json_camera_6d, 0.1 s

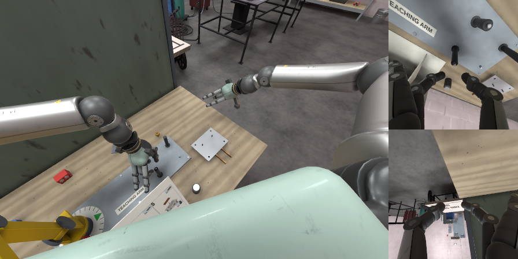R 142 -198 812, -41 -3 91, -81 47 -35, 31, tips 0 -26 145, 23 102 129, 0 24 147, -23 102 129. L -168 146 582, 22 61 76, 25 -79 57, 31, tips 0 26 145, 23 -98 133, 0 -24 146, -23 -98 133. Base. Camera 703, 0 -56 -83
{"right": {"position": [0.142, -0.198, 0.812], "rotation": [0.423, 0.880, 0.216, -0.809, 0.474, -0.347], "gripper": 0.031, "thumb": [0.000, -0.026, 0.145], "index": [0.023, 0.102, 0.129], "middle": [0.000, 0.024, 0.147], "ring": [-0.023, 0.102, 0.129]}, "left": {"position": [-0.168, 0.146, 0.582], "rotation": [-0.944, -0.065, 0.324, 0.248, -0.786, 0.566], "gripper": 0.031, "thumb": [0.000, 0.026, 0.145], "index": [0.023, -0.098, 0.133], "middle": [0.000, -0.024, 0.146], "ring": [-0.023, -0.098, 0.133]}, "base": [0.000, 0.000, 0.000]}

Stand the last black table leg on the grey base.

{"right": {"position": [0.141, -0.198, 0.812], "rotation": [0.424, 0.880, 0.215, -0.809, 0.475, -0.347], "gripper": 0.032, "thumb": [0.000, -0.025, 0.145], "index": [0.023, 0.102, 0.129], "middle": [0.000, 0.024, 0.146], "ring": [-0.023, 0.102, 0.129]}, "left": {"position": [-0.168, 0.146, 0.581], "rotation": [-0.943, -0.064, 0.326, 0.250, -0.785, 0.568], "gripper": 0.032, "thumb": [0.000, 0.026, 0.145], "index": [0.023, -0.102, 0.129], "middle": [0.000, -0.024, 0.146], "ring": [-0.023, -0.102, 0.129]}, "base": [0.000, 0.000, 0.000]}
